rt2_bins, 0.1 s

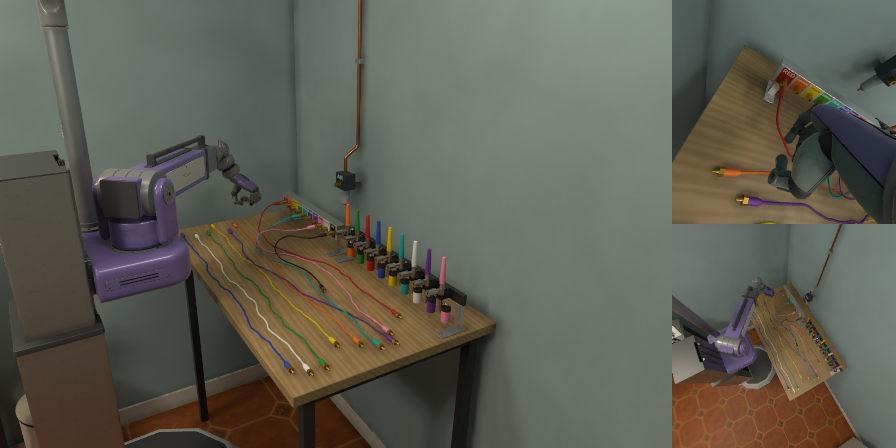R 502 402 91, -11 4 -99, 93 -35 -12, 6, tips 17 30 104, 18 65 105, 7 36 86, -8 31 78, -18 32 70. Base. Camera -190 -1332 742, 49 79 -36, 85 -53 0

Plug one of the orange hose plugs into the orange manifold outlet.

0 122 138 118 127 128 149 239 128 128 128 128 128 128 128 128 128 128 128 128 128 128 128 128 128 128
